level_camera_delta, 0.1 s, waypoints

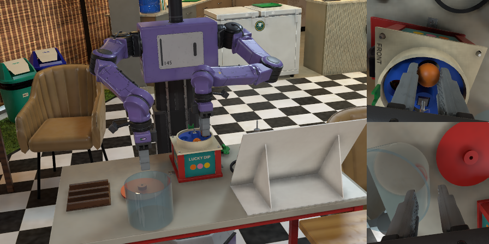R -158 612 1225, 0 100 0, -19 0 98, 30. L 48 609 1473, 0 100 0, 19 0 -98, 29. Base. Camera 770, -2 36 93, 100 5 0

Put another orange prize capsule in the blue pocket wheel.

R500499501 L500506500499500499471 B500500500
